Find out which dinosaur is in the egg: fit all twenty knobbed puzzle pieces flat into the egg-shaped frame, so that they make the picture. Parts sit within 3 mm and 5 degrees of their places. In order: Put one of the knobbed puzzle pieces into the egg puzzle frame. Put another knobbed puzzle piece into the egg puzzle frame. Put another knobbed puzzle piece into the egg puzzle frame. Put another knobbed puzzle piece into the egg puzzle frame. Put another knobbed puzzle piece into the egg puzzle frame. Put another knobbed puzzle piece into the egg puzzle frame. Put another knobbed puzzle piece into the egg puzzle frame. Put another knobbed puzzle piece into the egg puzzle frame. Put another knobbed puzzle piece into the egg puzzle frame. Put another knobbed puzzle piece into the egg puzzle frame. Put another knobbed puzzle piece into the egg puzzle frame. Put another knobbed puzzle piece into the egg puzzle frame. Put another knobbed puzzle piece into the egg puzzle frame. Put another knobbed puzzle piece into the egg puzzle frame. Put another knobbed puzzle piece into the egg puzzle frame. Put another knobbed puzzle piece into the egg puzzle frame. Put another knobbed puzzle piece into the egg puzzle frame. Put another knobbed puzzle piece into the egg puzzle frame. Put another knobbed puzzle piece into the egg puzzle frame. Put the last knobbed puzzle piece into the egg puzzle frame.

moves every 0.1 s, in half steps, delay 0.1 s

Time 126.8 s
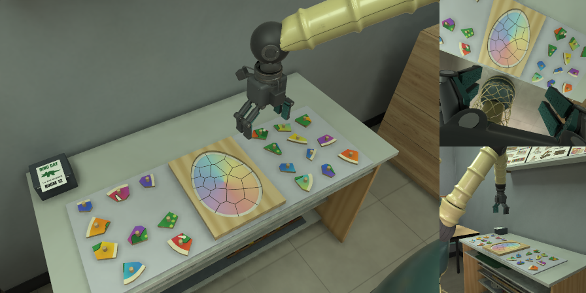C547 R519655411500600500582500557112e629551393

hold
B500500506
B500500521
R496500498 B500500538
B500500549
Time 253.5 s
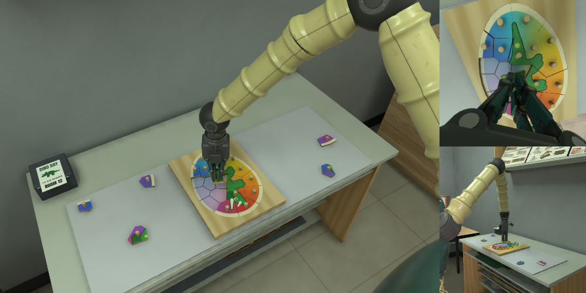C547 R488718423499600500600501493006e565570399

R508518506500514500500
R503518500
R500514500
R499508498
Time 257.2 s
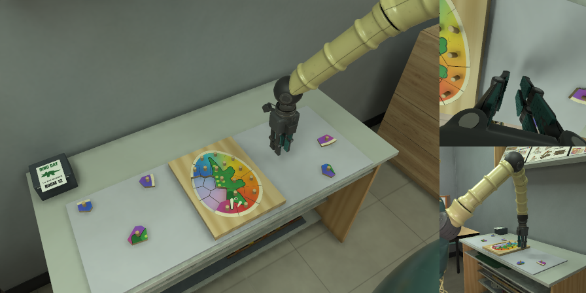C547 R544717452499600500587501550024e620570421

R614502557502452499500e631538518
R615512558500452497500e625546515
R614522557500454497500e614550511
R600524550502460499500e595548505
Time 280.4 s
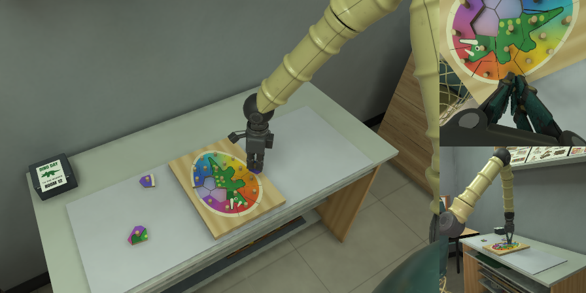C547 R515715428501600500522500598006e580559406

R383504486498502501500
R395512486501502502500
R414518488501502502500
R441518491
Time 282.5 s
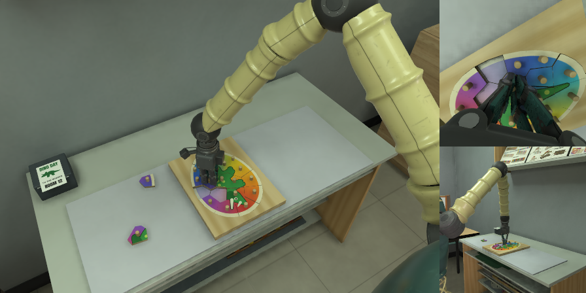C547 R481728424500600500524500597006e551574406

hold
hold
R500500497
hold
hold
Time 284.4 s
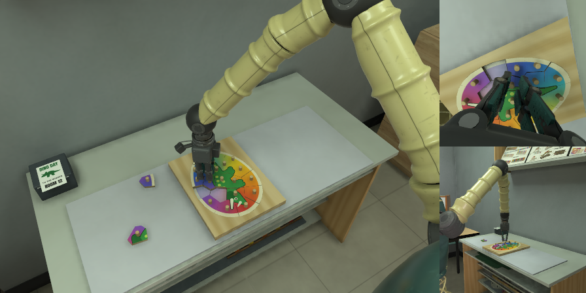C547 R477720424500600500513500599024e555571406

R396492509500420500500
R379498511500406500500
R373508510500400500500
R376518511500402500500
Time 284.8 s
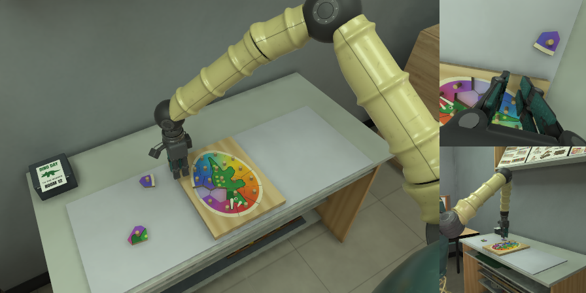C547 R453718426501600500452500588024e549584414

R388522508498414501500
R407522507500428503500
R437522505501448504500
R462522502500470503500e478544506
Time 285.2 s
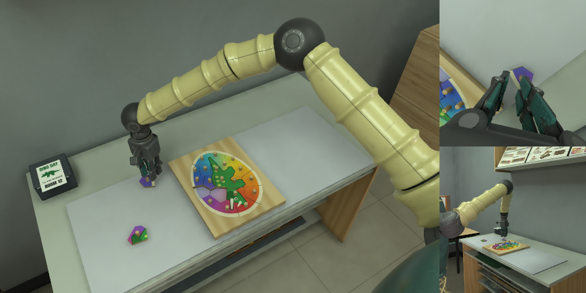C547 R432723428501600500411501545024e536604418

R480514499501486502500e488526505
R493506498e497506500
Re502498499
hold
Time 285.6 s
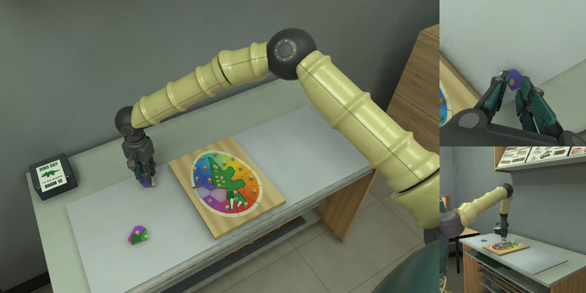C547 R428725428500600500407500536024e533610419

R500502500
R503512500
R504520499500500500496
R503524497
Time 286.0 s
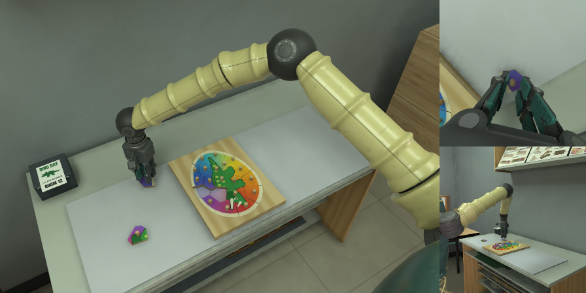C547 R428727428500600500407500536024e533610419

R500520497
R499514498
R500506500500500500487
hold
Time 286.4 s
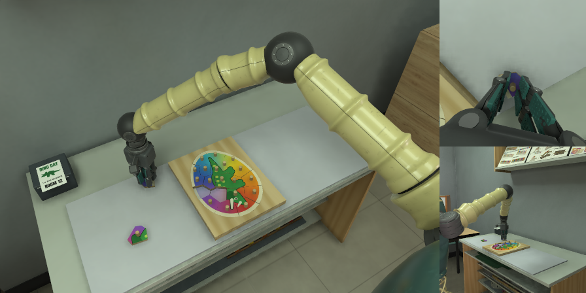C547 R428731428500600500407500536017e532612419

R500500500
hold
R500496500
R500480500
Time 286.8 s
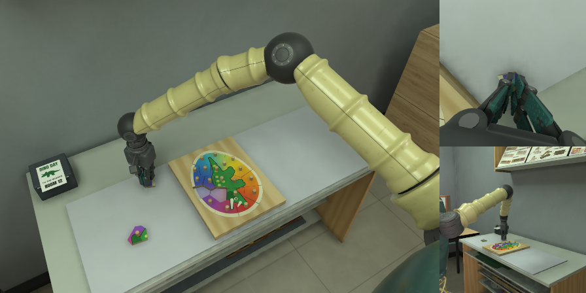C547 R428731428500600500407500536006e532613419

R502460499500502500500
R506450498500510500500
R512454495500522500500
R523462493500542500500
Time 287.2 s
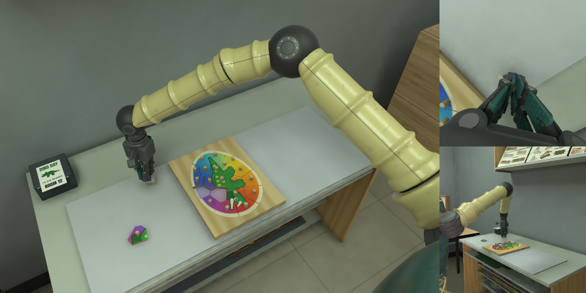C547 R429723428500600500409500541006e534608418

R533470489500560500500
R543478486500580500500e520442480
R551486482500594500500e519438473
R555492484500600500500
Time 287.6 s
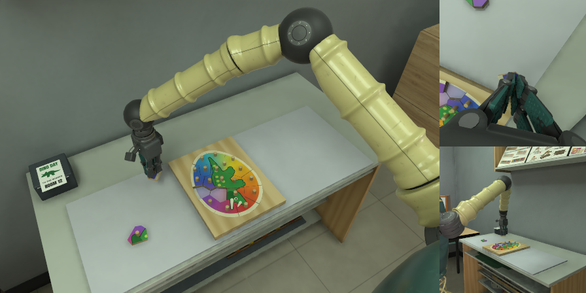C547 R437717425500600500440500580006e538597415

R555494484500600500500
R555496484499600498500
R554498482499602498500
R552498483500600497500
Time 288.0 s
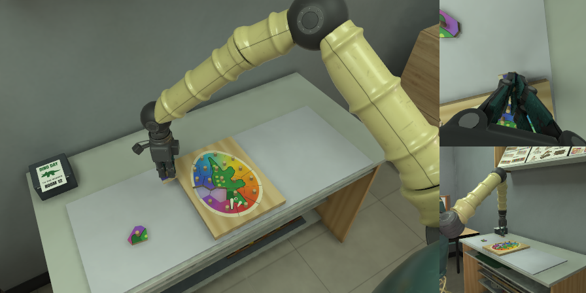C547 R449716422499600500512500599006e540583405

R555498484502600499500e495452437
R555498484500600500500
R555500484500602500500
R552500483499600498500
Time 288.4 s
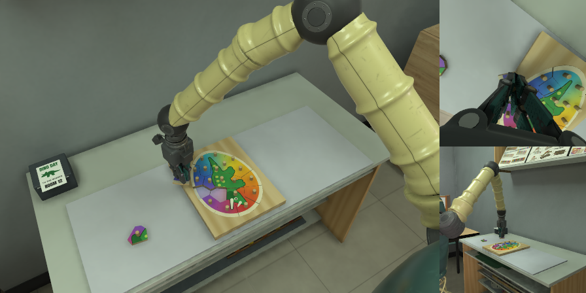C547 R461717418499600500577501564006e540572392

R551500482499598498500
R548506485500586500500
R540512488502570499500
R526516490500550497500
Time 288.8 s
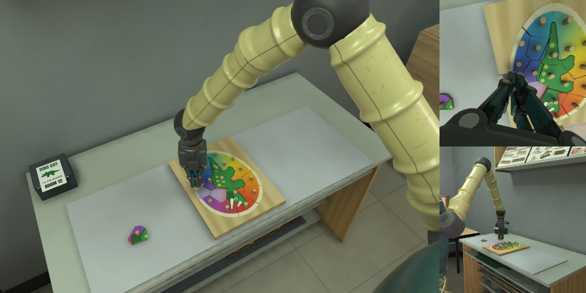C547 R472718415499600500600501500006e537566377

R514516495499530498500
R507518499500514500500
R503518500
R500512497
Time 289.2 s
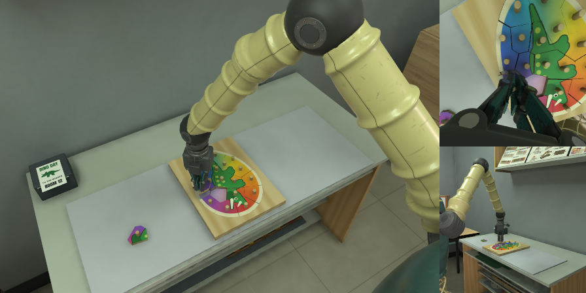C547 R475721414500600500598500480006e533566373

R499508498
hold
hold
hold
